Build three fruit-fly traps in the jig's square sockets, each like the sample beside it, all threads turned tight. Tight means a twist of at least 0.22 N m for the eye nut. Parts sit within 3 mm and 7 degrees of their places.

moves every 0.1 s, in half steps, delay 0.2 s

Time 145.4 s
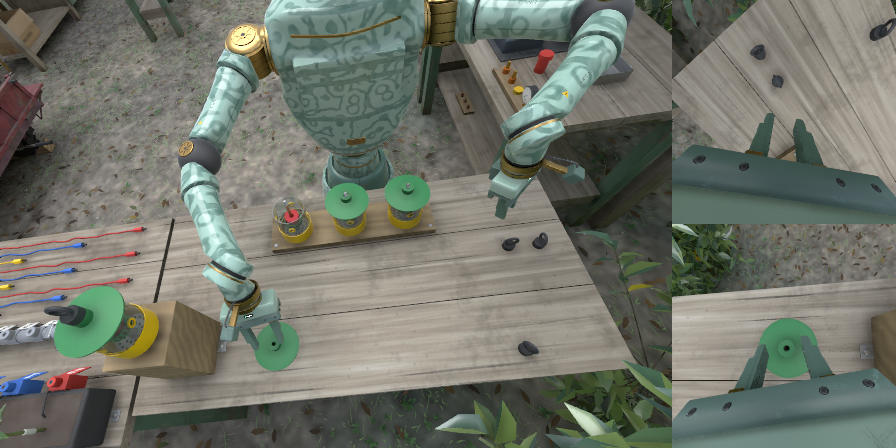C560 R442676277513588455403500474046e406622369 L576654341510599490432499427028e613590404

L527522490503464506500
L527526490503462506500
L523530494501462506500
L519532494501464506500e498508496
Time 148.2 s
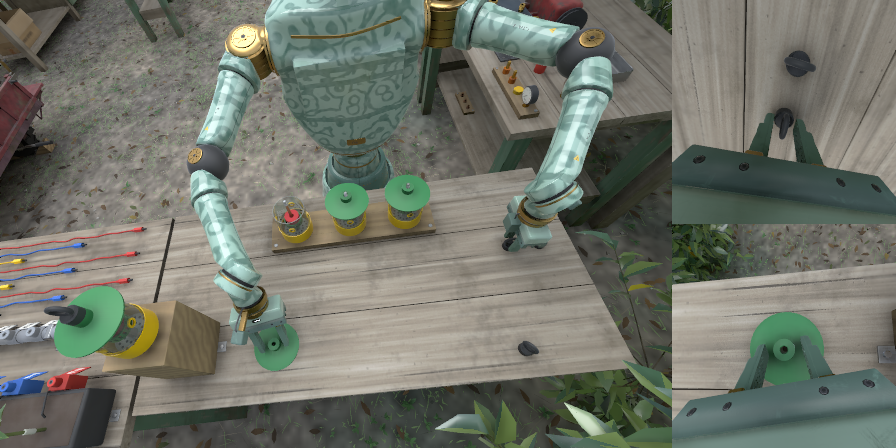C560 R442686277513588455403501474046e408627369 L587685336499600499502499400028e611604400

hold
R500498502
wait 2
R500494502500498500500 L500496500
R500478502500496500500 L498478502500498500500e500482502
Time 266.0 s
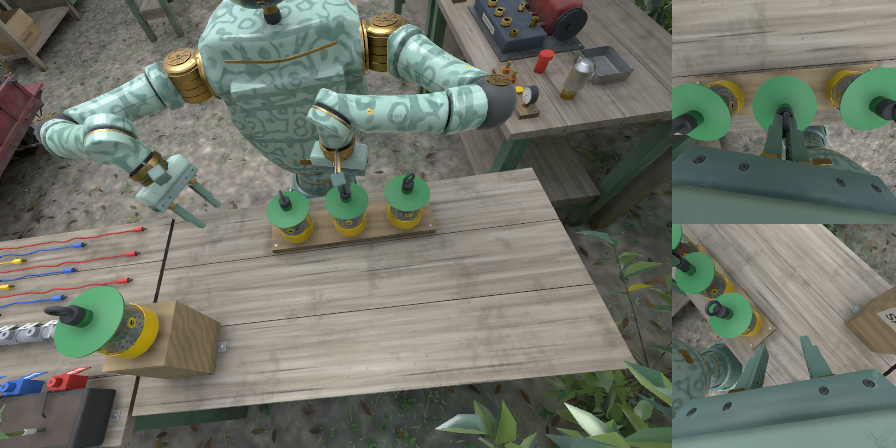C560 R415634337543588481459501409046e329605380 L487646358500600500405500532007e557604368

L500500502502614502500
L500500502500614502500e496520500
L498500502500612502500e502502502
L498500502502612502500
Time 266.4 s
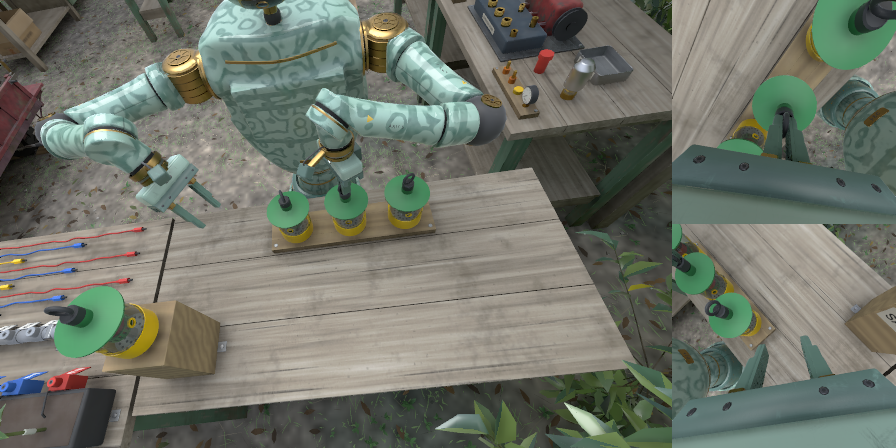C560 R415634337543588481459501409046e329605380 L487646358500600500460500592007e555612367

L498500502502614502500
L498500504502614502500
L498500504502608502540
L498500504502572502540
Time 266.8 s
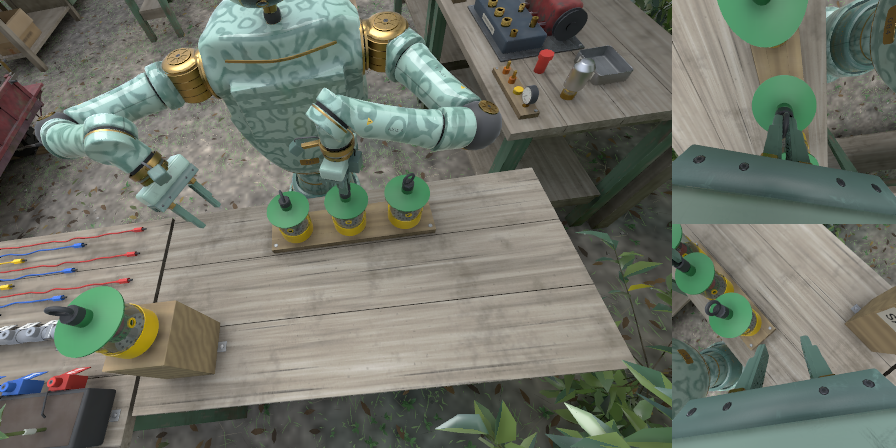C560 R415634337543588481459501409046e329605381 L487646358500600500540500592007e554615367

L500502502500532500533
L502500500500508500500
hold
hold
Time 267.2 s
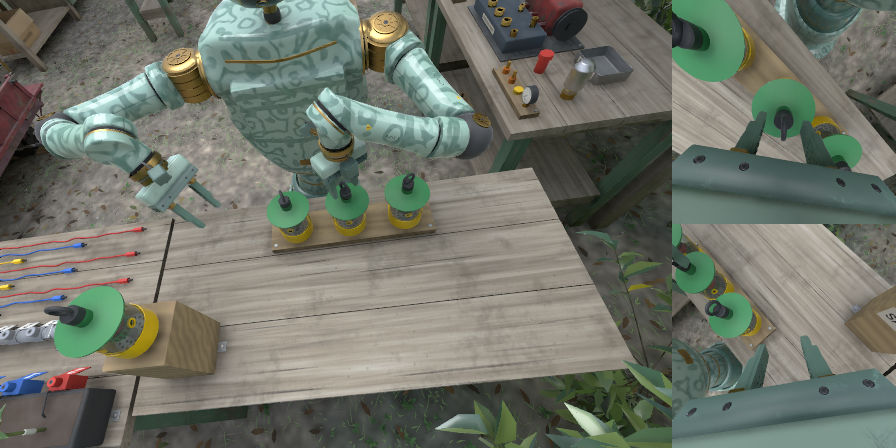C560 R415634337543588481459501409046e329605381 L487646358500600500582500558048e552621367

hold
hold
hold
L500500502500454500500
L500500502500408500500e510474501
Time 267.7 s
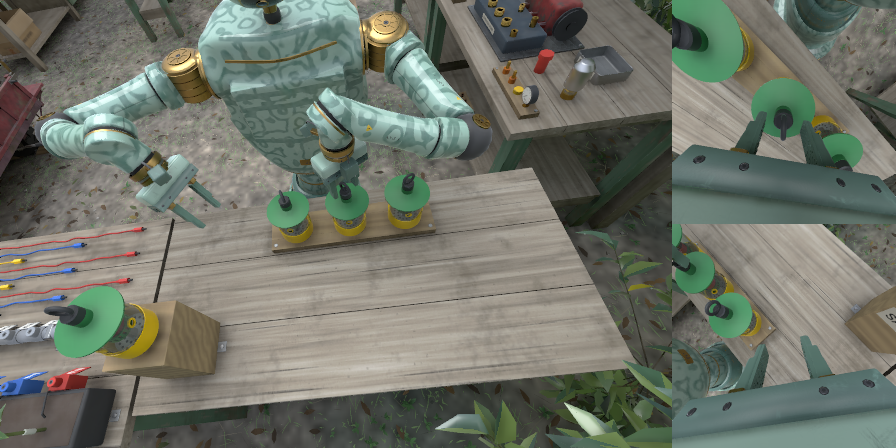C560 R415634337543588481459501409046e329605381 L487646358500600500582500557048e552621367

L500498500500388498500
L500498500500388500500
L500498500500386500500
L500500502500386500500e514462505
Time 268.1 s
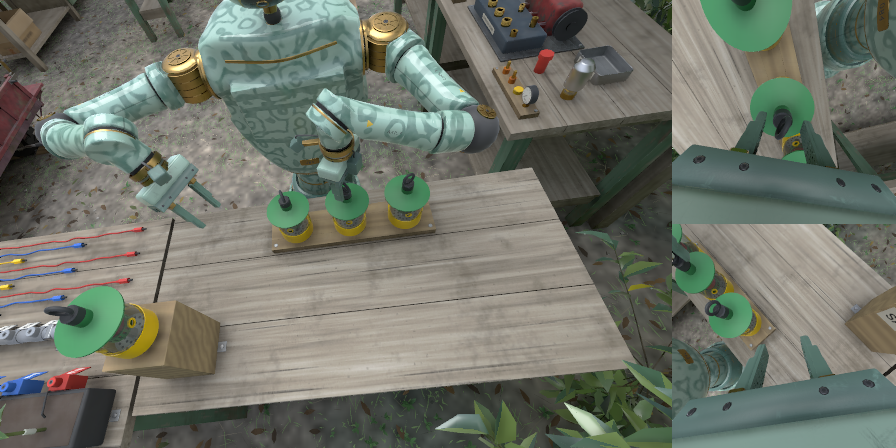C560 R415634337543588481459501409046e329605381 L487646358500600500532500595048e554616367

L500498500500388500500
L500498500500388500500
L500498500500388500500
L500500502500386498500
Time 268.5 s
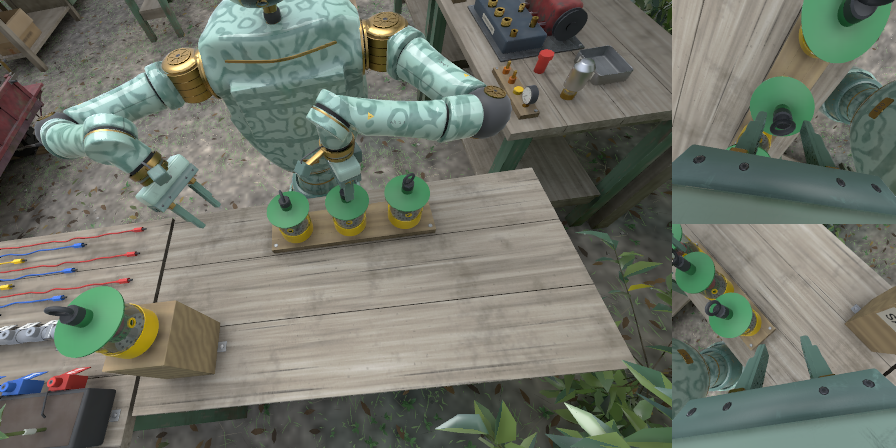C560 R415634337543588481459501409046e329605381 L487646358500600500451500587048e557607368

L500498502500388498500
L500498500500388500500e501464506
L502498500500388500500
L502500500500386500500
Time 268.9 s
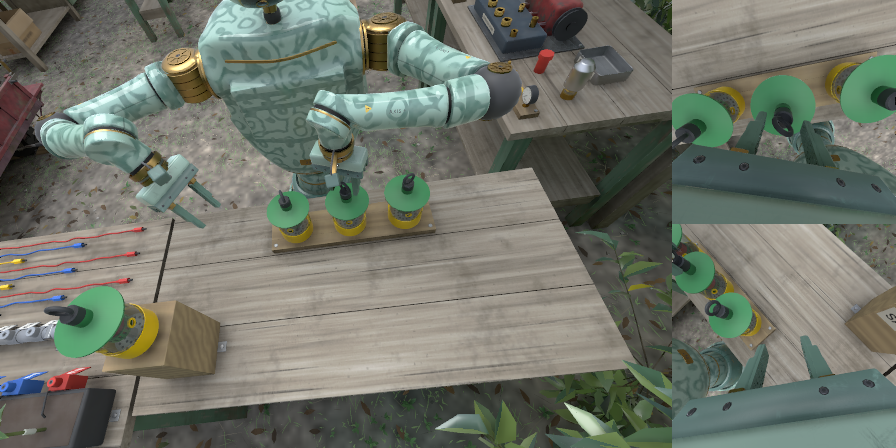C560 R415634337543588481459501409046e329605381 L487646358500600500403500523048e558597369

L500498500500388500500
L500498502500388500500
L500498502500386500500
L502498500500388498500
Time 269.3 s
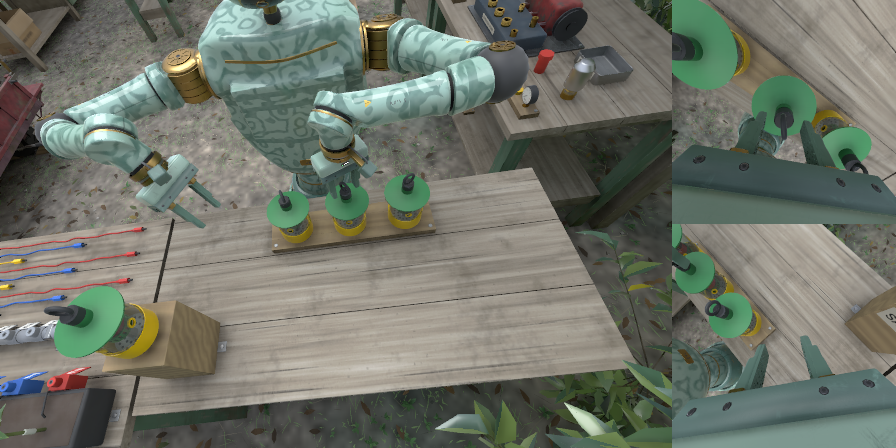C560 R415634337543588481459501409046e329605380 L487646358499600500418500443048e558589371

L500498500500388498500
L500498500500388500500
L500498502500388500500
L502500502500388500500
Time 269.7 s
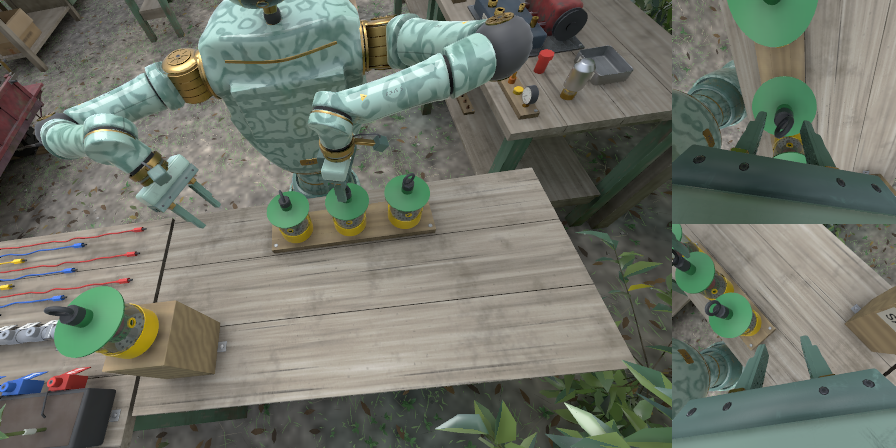C560 R415634337543588481459501409046e329605380 L487646358500600500497500400048e556577374

L500500500500388500500
L500498500500388500500
L500498500500386500500
L500498502500388500500
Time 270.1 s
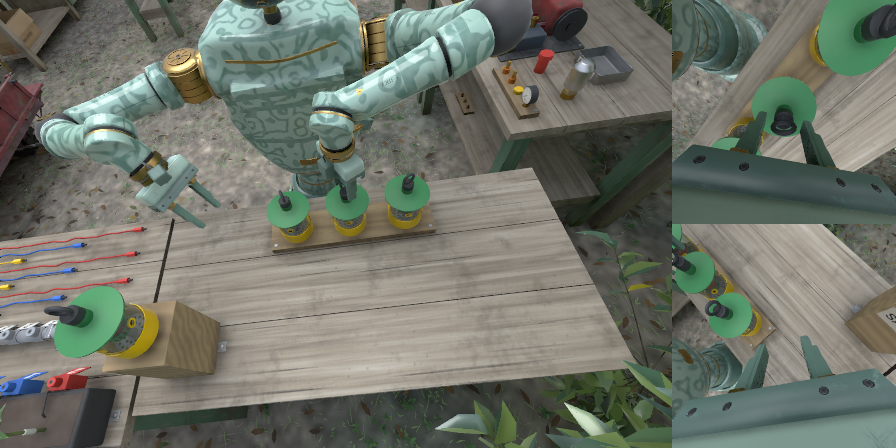C560 R415634337543588481459501409046e329605380 L487646358500600500565500424048e553570376

L502498502500388500500
L502498502500386500500e476462518
L500498500500386500500e487480509
L500500500500394500460e496496502
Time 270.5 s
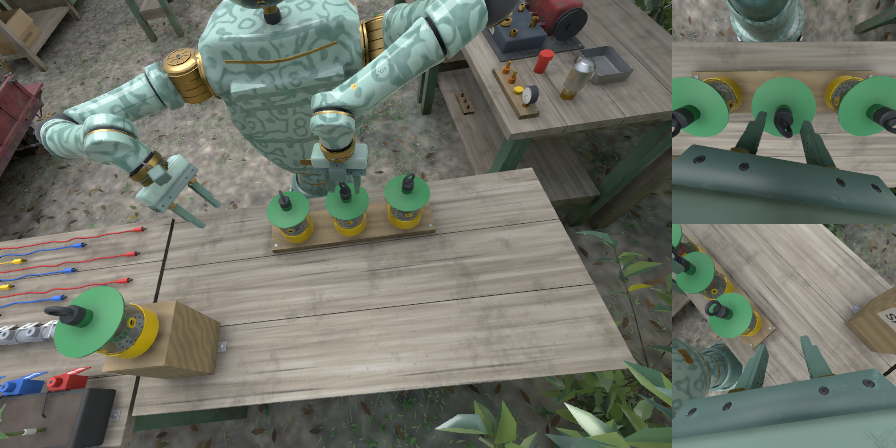C560 R415634337543588481459501409046e329605380 L487646358500600500600500496048e548561380

L500500500500430500460
L500500502500468500473
L500498502
hold
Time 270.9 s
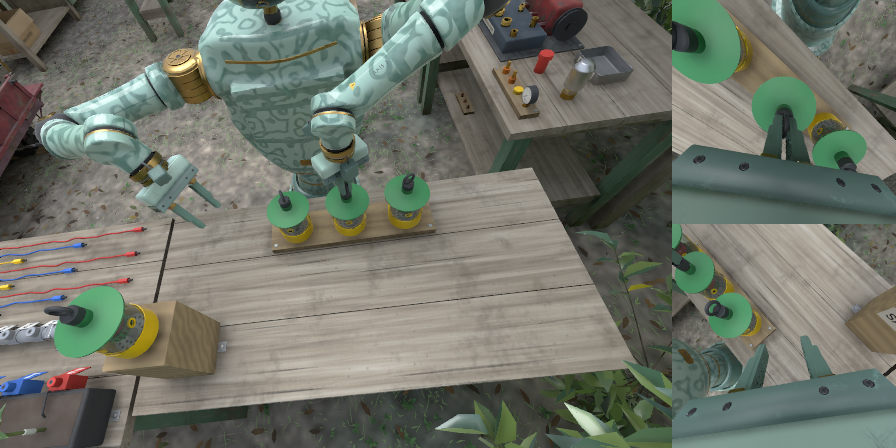C560 R415634337543588481459501409046e329605380 L487646358500600500583500556007e546558381

L500498500500500500497
hold
L500498502500508500500
L500498502500544500500
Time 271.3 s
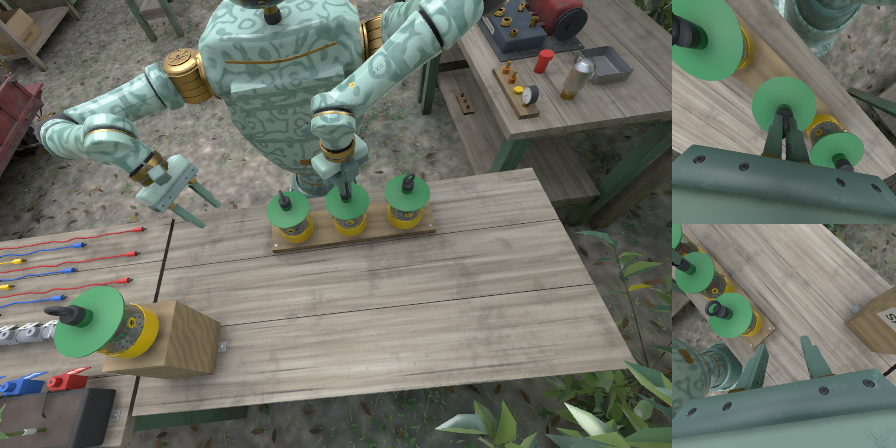C560 R415634337543588481459501409046e329605380 L487646358500600500582500558007e546557381

L500498502500584500500
L500498502500604500500
L500500502500608500500
L500500502500606500500
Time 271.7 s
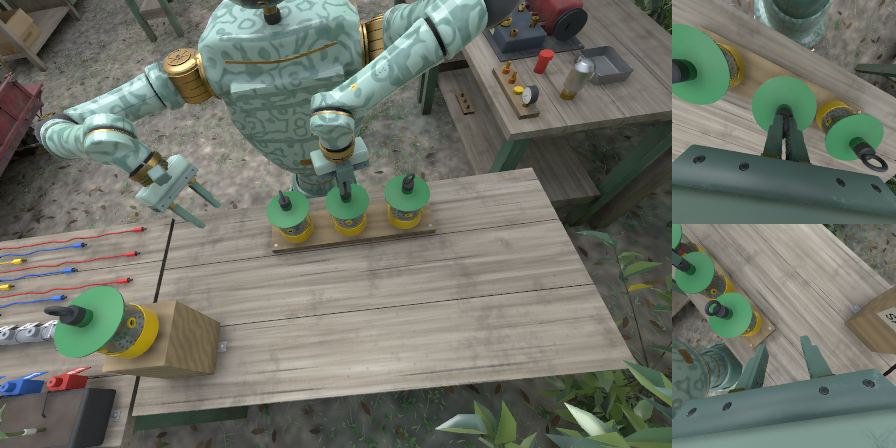C560 R415634337543588481459501409046e329605380 L487646358500600500598500520007e548561380

L500498502500608500500
L500500502502608500500
L500500502502608500500
L500500502500608500500
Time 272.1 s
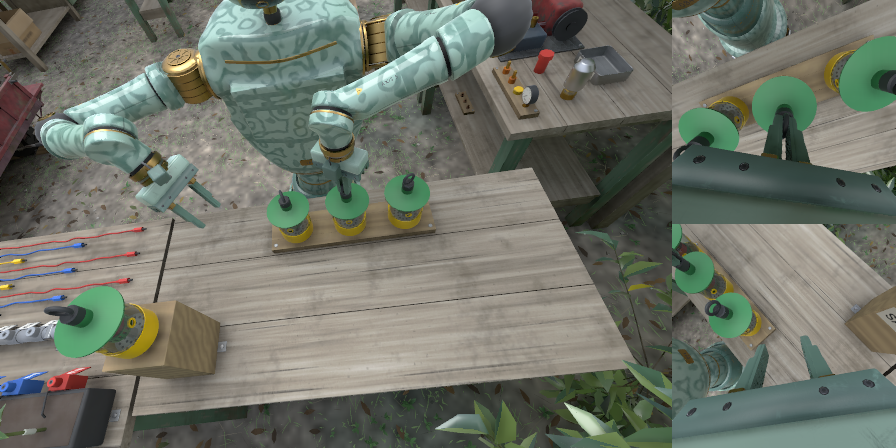C560 R415634337543588481459501409046e329605380 L487646358500600499583500444007e553570376

L500500502500606500500
L500500502500608500500
L500500502502608500500
L500500502500608500500
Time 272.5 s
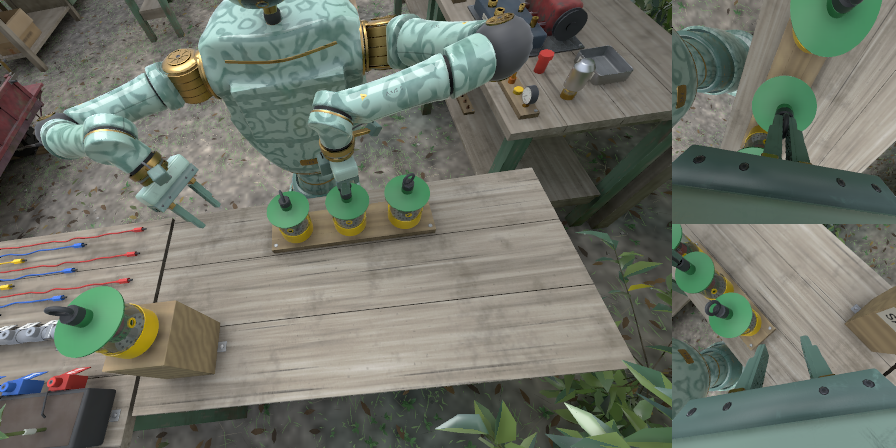C560 R415634337543588481459501409046e329605380 L487646358500600500519500402007e556579373

L500500502500606500500
L500500502500606500500
L500500502500608500500e503548490
L500500502500608500500
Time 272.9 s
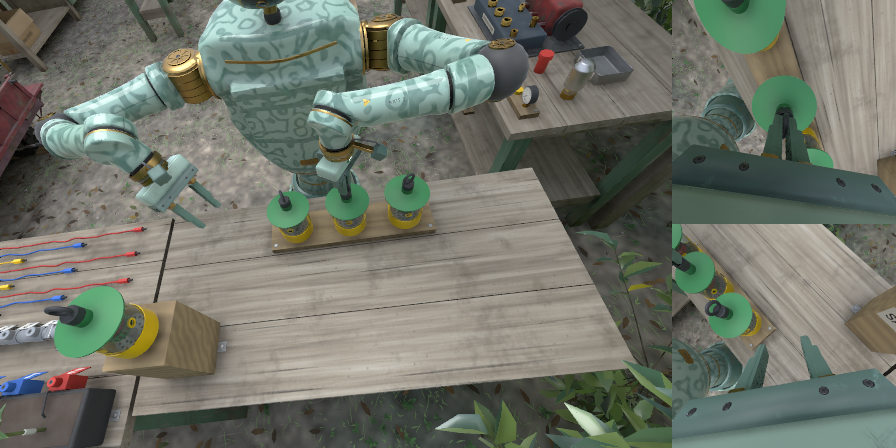C560 R415634337543588481459501409046e329605380 L487646358500600500443500418007e558588371

L500500502500608500500
L500500502502608500500
L500500502502608500500
L500500502500606502500
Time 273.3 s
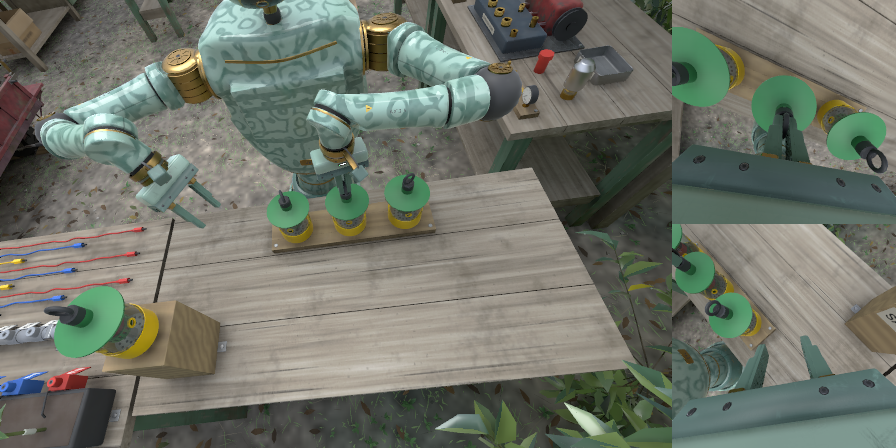C560 R415634337543588481459501409046e329605380 L487646358500600500401500483007e558597369

L500500502500606502500e494548495
L498500502500606500500
L498500502502608500500
L498500502502608502500
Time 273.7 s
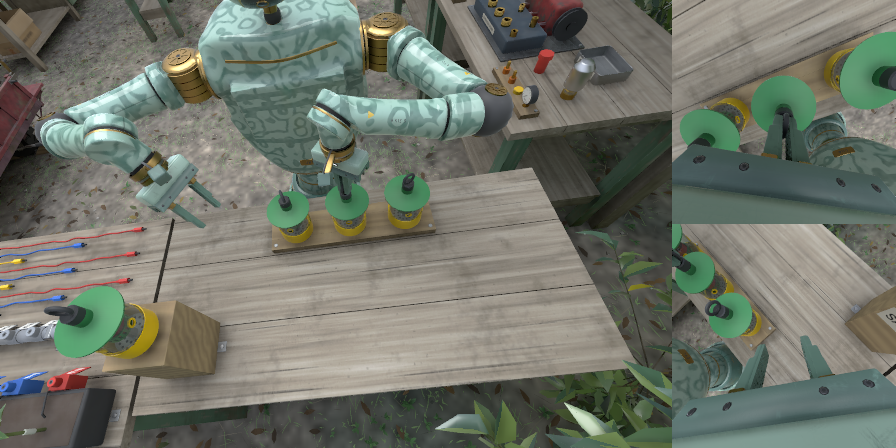C560 R415633337543588481459501409046e329605380 L487646358500600499418500558007e557606368

L500500502502608502500e496520500
L500500504500608502500e498502500
L498500504500606502500
L498500502502606502500
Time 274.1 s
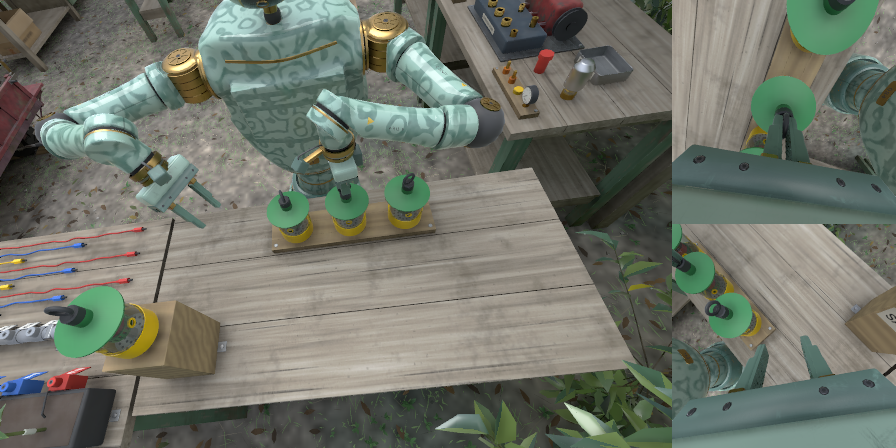C560 R415634337543588481459501409046e329605381 L487646358500600500484500599007e555613367

L498500502502608500500
L498500504502608502500
L498500504502602502540
L498500504502568502540
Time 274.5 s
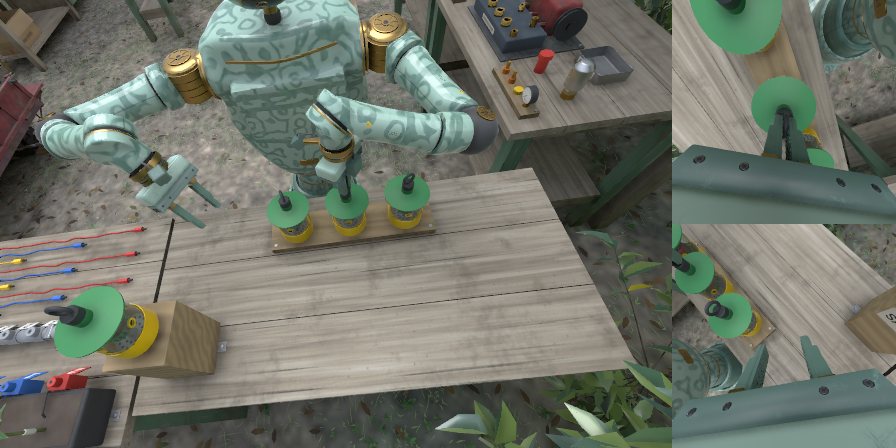C560 R415634337543588481459501409046e329605380 L487646358501600499559500581007e554617367

L500500502502530502533
L500500502502508500500
L500498502500502500500
hold
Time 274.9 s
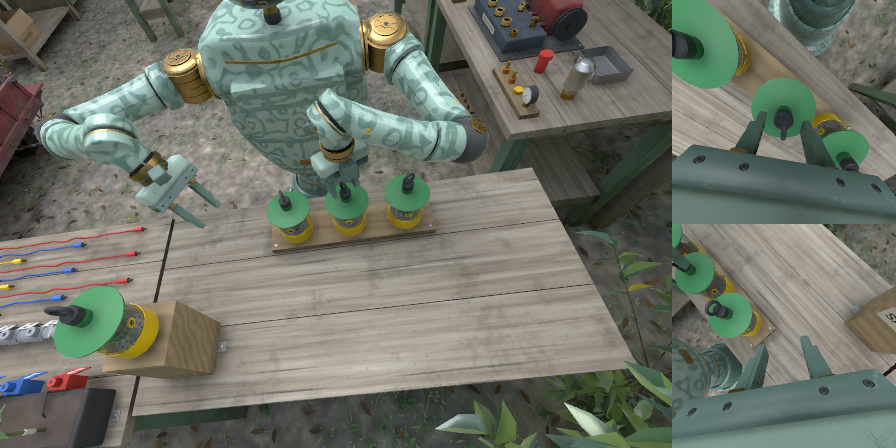C560 R415634337543588481459501409046e329605380 L487646358500600500587500550048e551623367

hold
L500500500
hold
hold
hold
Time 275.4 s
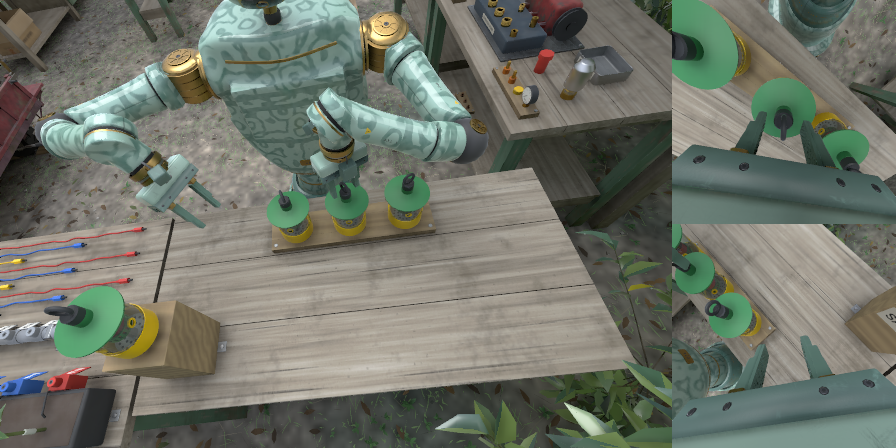C560 R415634337543588481459501409046e329605380 L487646358500600500587500550048e551624367

L502500502500454500500
L502500502500408500500
L500498500500388498500
L500498500500386498500
L500498500500388500500
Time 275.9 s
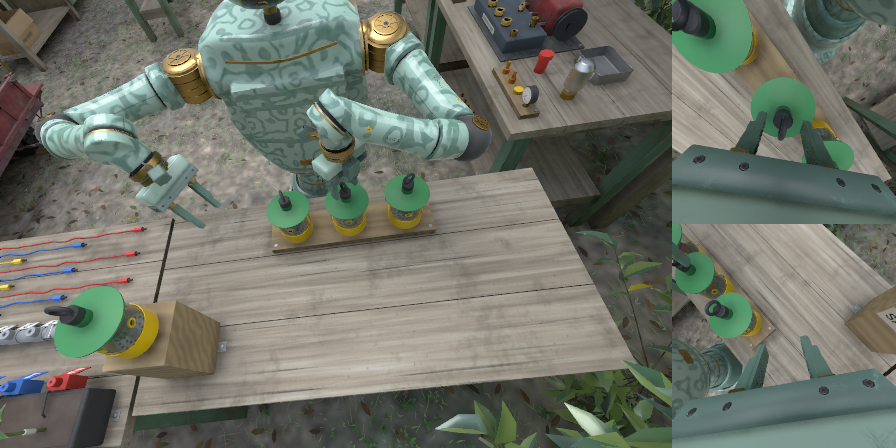C560 R415634337543588481459501409046e329605380 L487646358500600500566500575048e553621367

L500498500500388500500
L500498500500388500500
L500498500500388500500
L500498502500388500500
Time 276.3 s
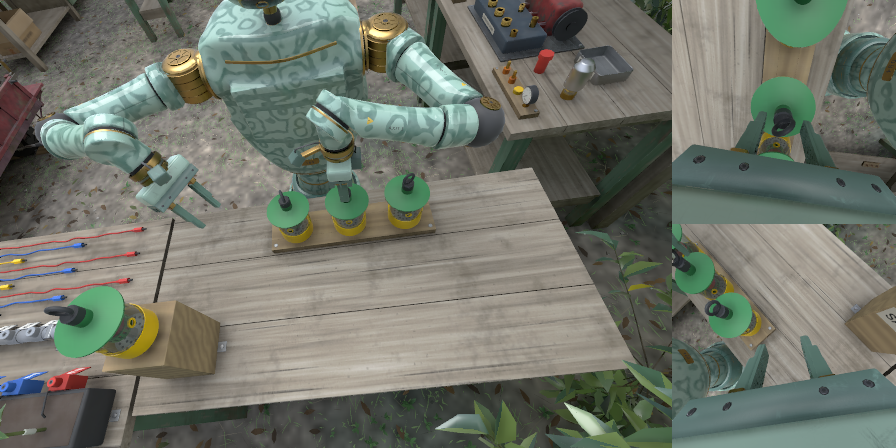C560 R415634337543588481459501409046e329605380 L487646358500600500478500598048e556608367

L502498502498388500500e507462507
L502500500498388500500
L500500500500388500500
L500498500500386500500
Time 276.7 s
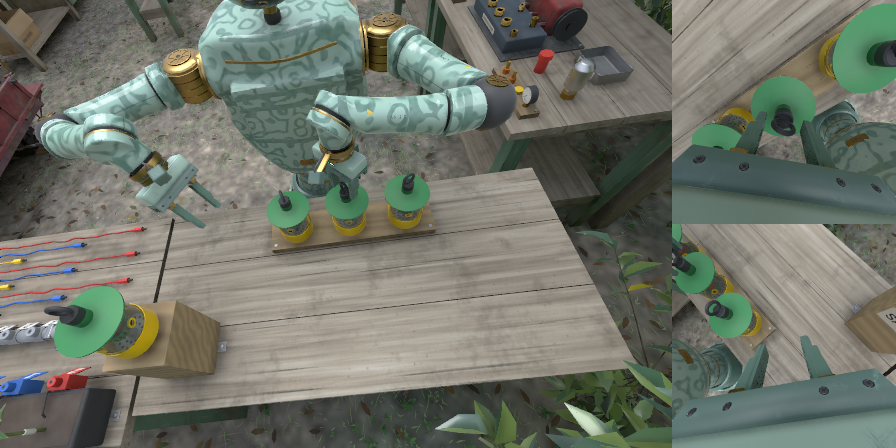C560 R415634337543588481459501409046e329605380 L487646358500600500419500559048e558601368

L500498502500386500500
L500498502500388500500
L500498500500388500500
L500498500500386500500e497466508
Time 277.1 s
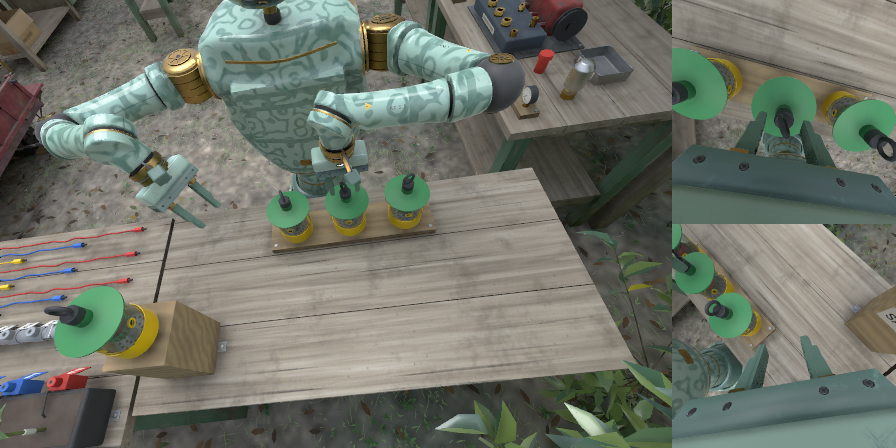C560 R415634337543588481459501409046e329605380 L487646358500600500402500479048e558592370

L500500500500386500500
L502500502502388500500
L502498502500388500500
L500498500500388500500
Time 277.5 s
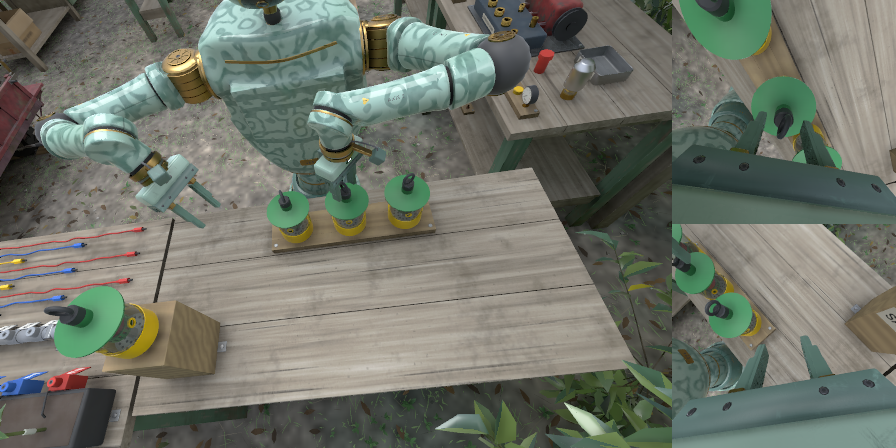C560 R415634337543588481459501409046e329605380 L487646358500600500459500409048e557582372

L500498500500388500500
L500498500500388500500
L500498502500388500500
L500498502500386500500
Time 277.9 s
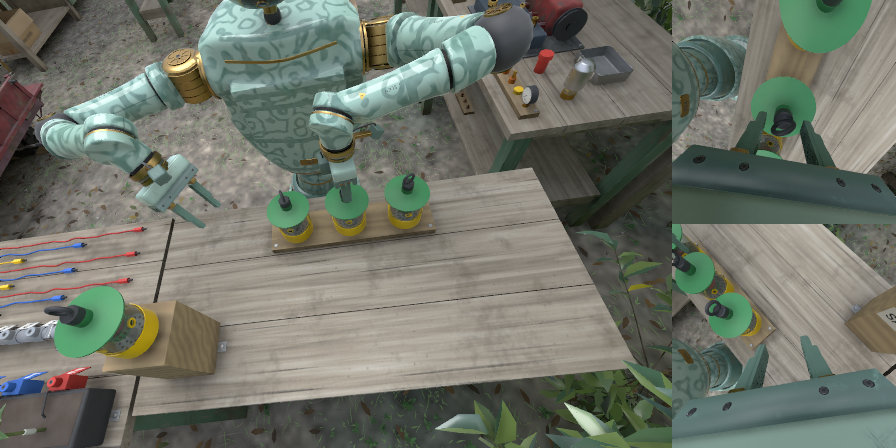C560 R415634337543588481459501409046e329605380 L487646358500600500530500405048e555575374

L502498502500388500500
L500498500500388500500
L500500500500386500500
L500500500500386500500
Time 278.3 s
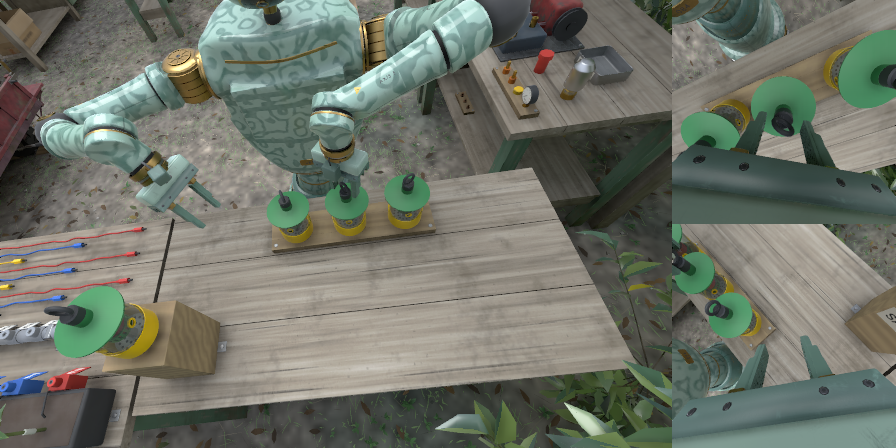C560 R415634337543588481459501409046e329605380 L487646358500600500591500458048e551566378

L500498502500394500460e491482509
L500498500500430500460
L502500500500470500470
hold
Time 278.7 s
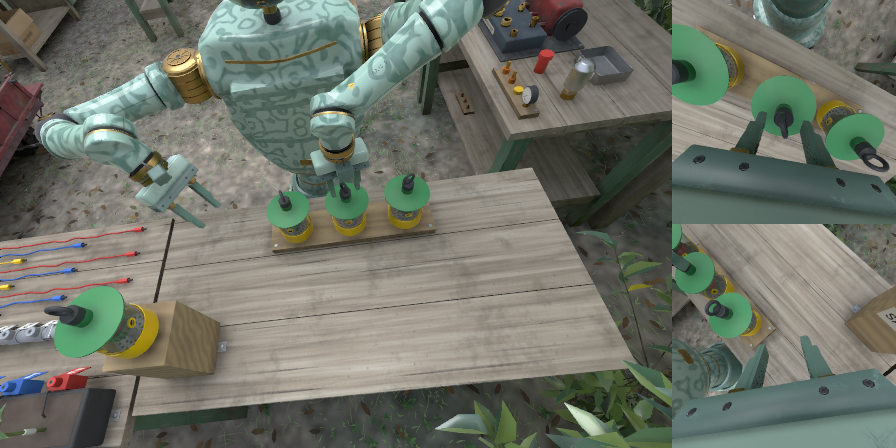C560 R415634337543588481459501409046e329605380 L487646358500600500593500537037e546558381

L500498502500498500500
hold
L500498502500500500497
L500498502500500500505
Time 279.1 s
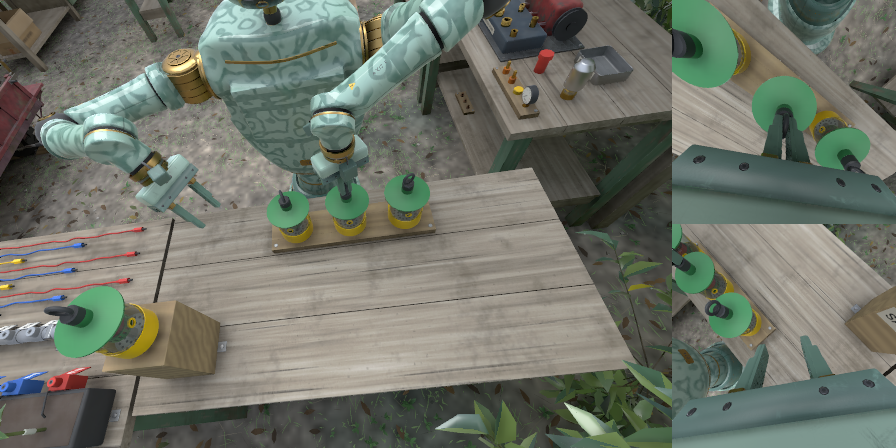C560 R415634337543588481459501409046e329605380 L487646358500600500587500550007e546558381

hold
hold
L500500502500544500500
L500500502500588500500
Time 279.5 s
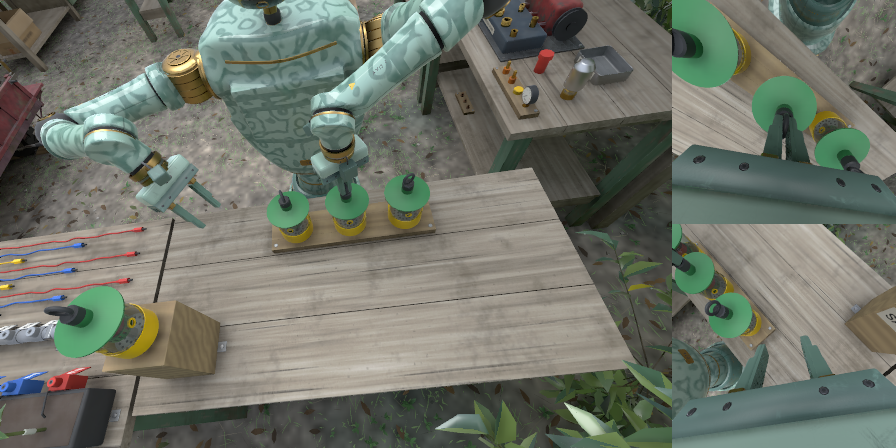C560 R415634337543588481459501409046e329605380 L487646358500600500586500550007e546558381

L502500500500604500500
L500500500500604500500
L500500502500606500500
L500500502500608500500
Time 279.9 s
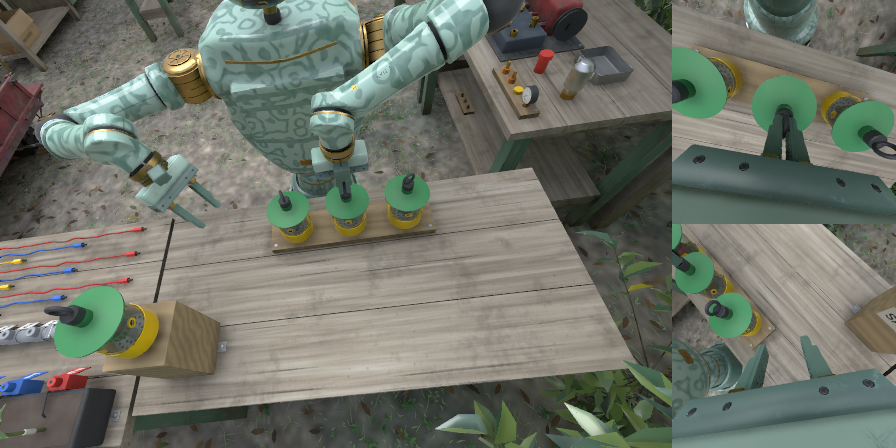C560 R415634337543588481459501409046e329605380 L487646358500600500600500503007e550564378

L500500502502606500500
L500500502502604500500
L500500502500604500500
L500500502500606500500
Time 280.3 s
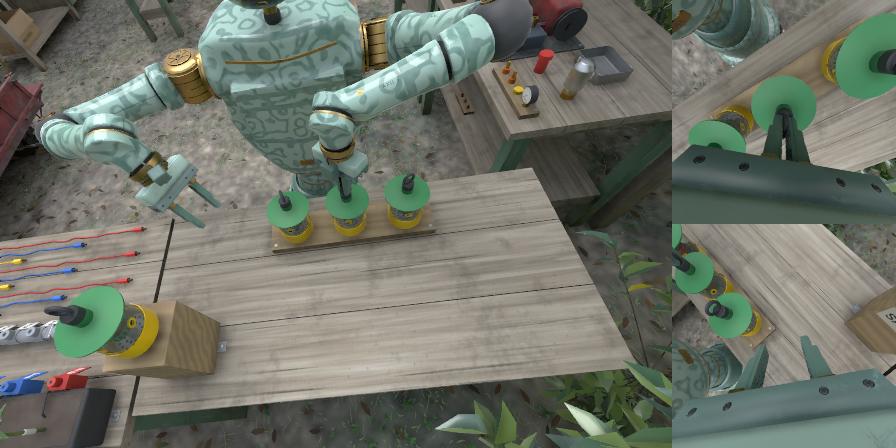C560 R415634337543588481459501409046e329605380 L487646358500600500573500431007e555573375

L500500502500606500500
L500500502500606500500
L500500502500606500500
L500500502500604500500
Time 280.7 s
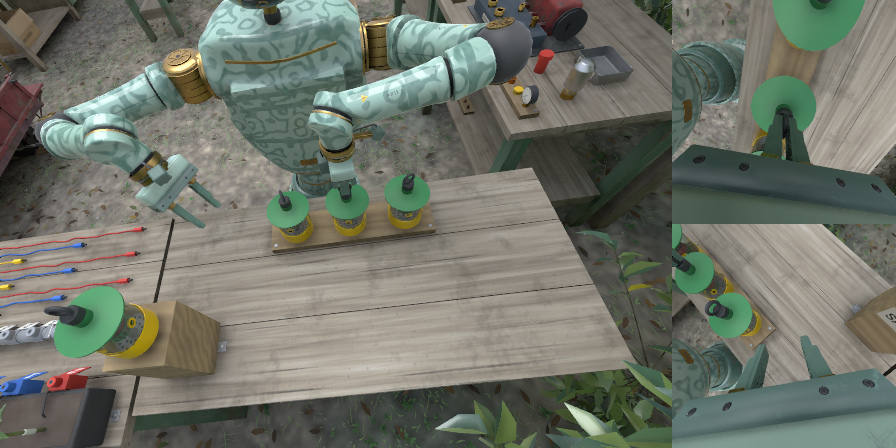C560 R415634337543588481459501409046e329605380 L487646358500600500504500400007e557582372

L500500502500590500500
L500500502500570500505
L500500502500542500505
hold
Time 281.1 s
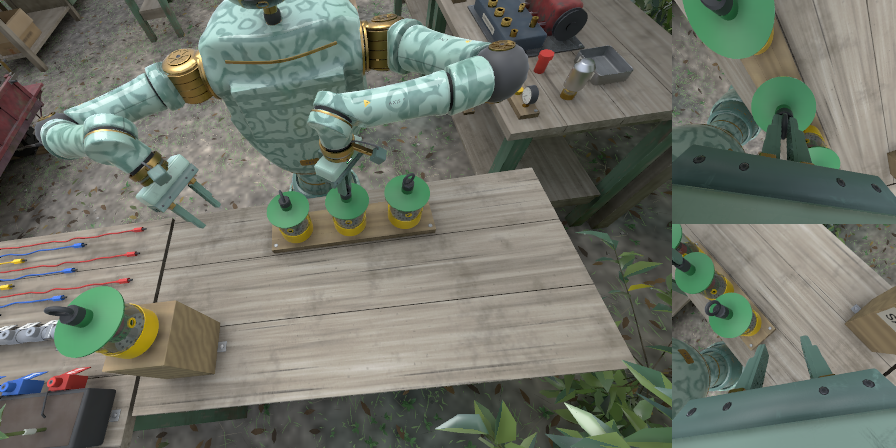C560 R415634337543588481459501409046e329605380 L487646358500600500438500421010e558589371

L500500502500508500505
hold
hold
hold
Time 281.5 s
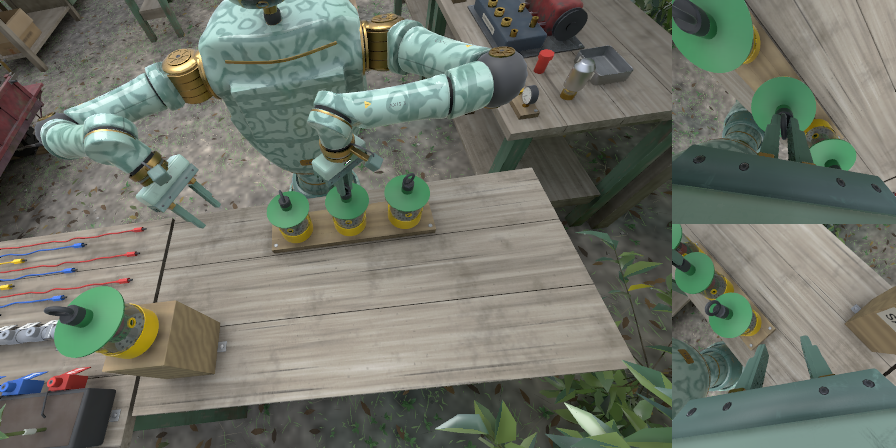C560 R415634337543588481459501409046e329605380 L487646358500600500425500433012e558591370

L500500502502502500536
hold
hold
hold
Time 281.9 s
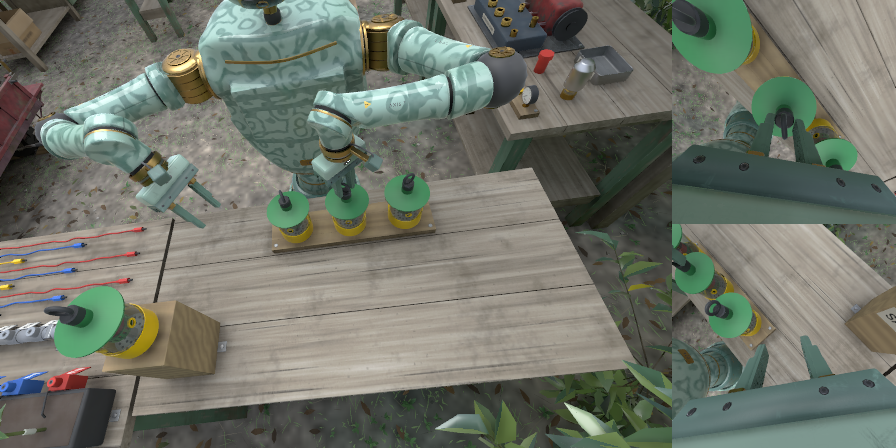C560 R415634337543588481459501409046e329605380 L487646358500600500425500434042e558591370

L500488500
L500468498
L501446488
L503434470
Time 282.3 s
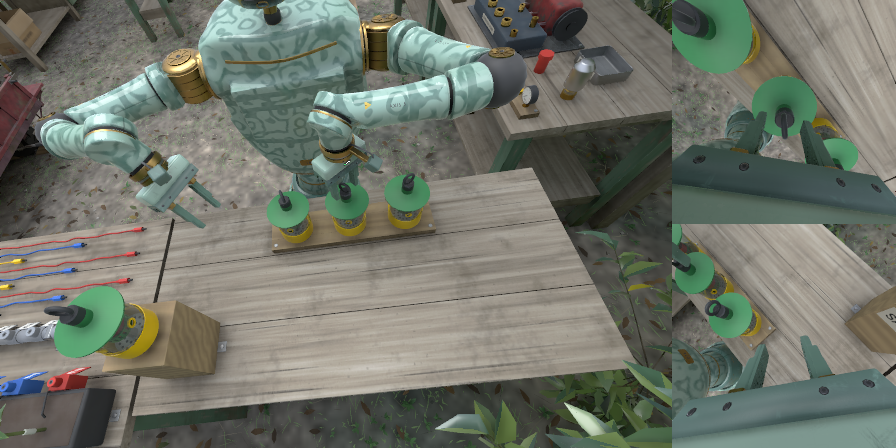C560 R415634337543588481459501409046e329605380 L487646358500600500425500434048e558591370

L503432446
L505434424
L507442422
L506452432498500500500
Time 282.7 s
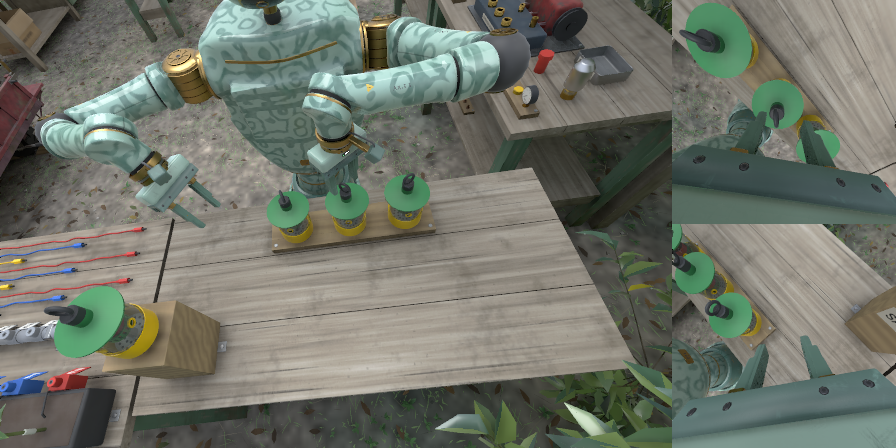C560 R415634337543588481459501409046e329605380 L487631350500600501424500434048e555582371

L504466452
L503476468
L501486484
L503494494
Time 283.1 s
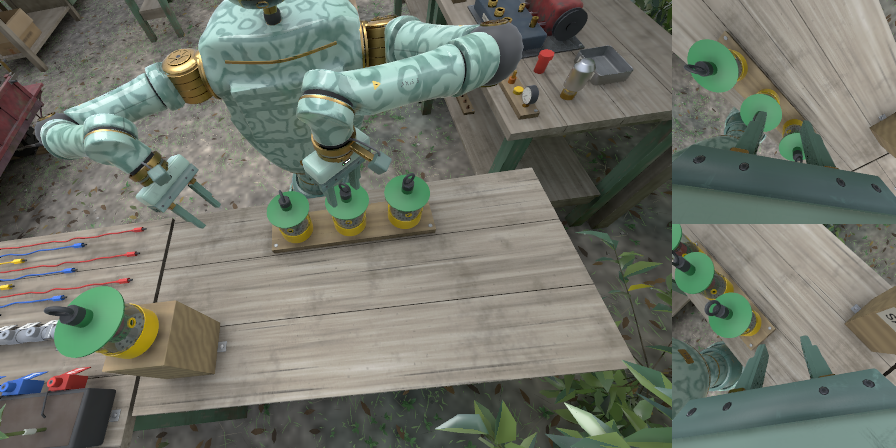C560 R415634337543588481459501409046e329605380 L488622338500600501424500435048e552579370

hold
hold
hold
hold
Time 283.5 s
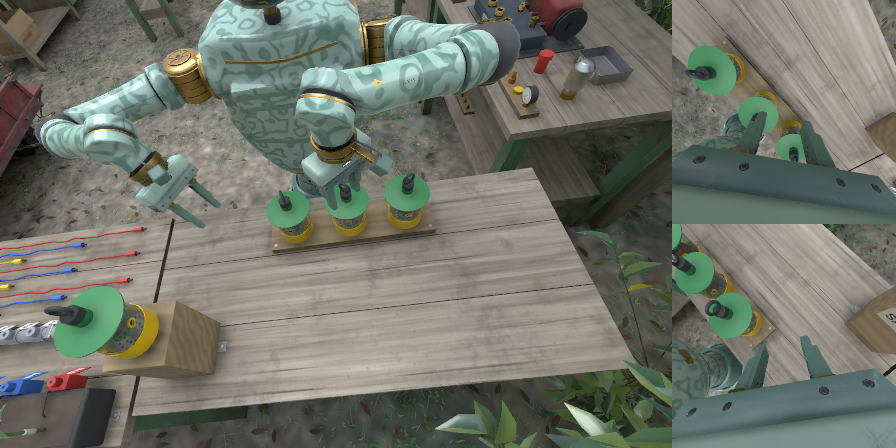C560 R415634337543588481459501409046e329605380 L489621335500600500424500435048e551578370

hold
hold
hold
hold
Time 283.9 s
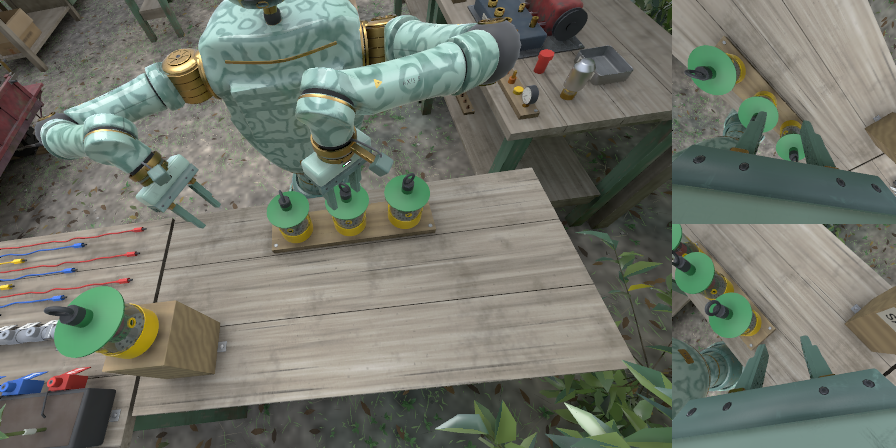C560 R415634337543588481459501409046e329605380 L489621335500600500424500435048e551579370

hold
hold
hold
hold
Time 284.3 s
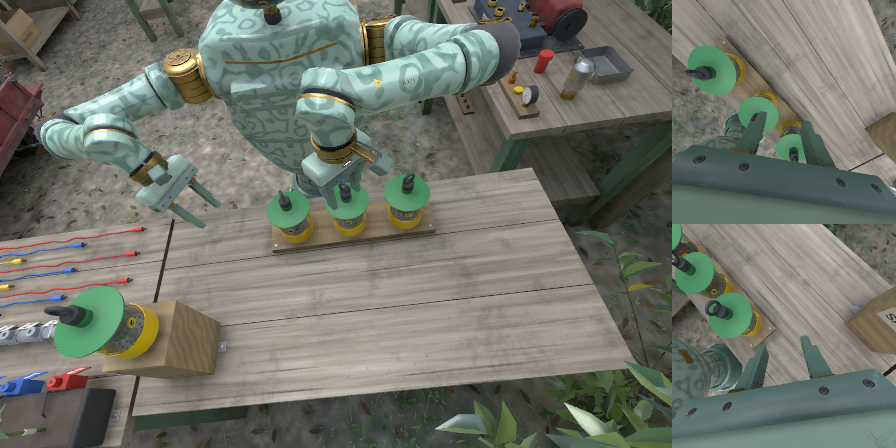C560 R415634337543588481459501409046e329605380 L489621335500600500424500435048e551579370

done
